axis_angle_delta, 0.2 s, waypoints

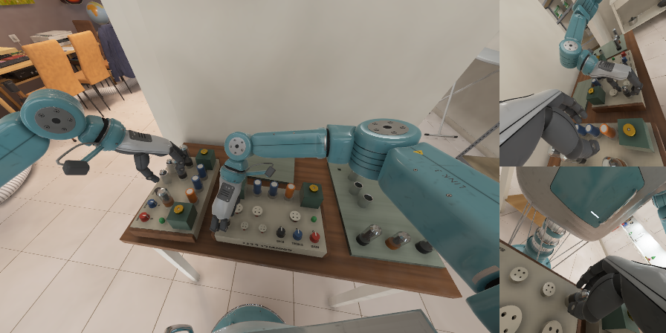R 376 31 91, 4 7 -100, -86 51 0, 29, tips 16 24 124, 22 68 125, 3 68 125. L 460 175 215, 1 1 -100, -43 90 0, 45, tips 15 -17 124, 21 -77 125, 4 -77 125. Base. Head -6 47. Camera 145 -9 551, 68 -7 -73, -11 -99 0

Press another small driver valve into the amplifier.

right position: 0.0 0.0 0.0; gripper: 3.1; thumb: 0.0 -0.1 0.0; index: -0.1 0.2 0.0; middle: 0.1 0.2 0.0
left position: 0.0 0.0 0.0; gripper: 4.5; thumb: 0.0 0.0 0.0
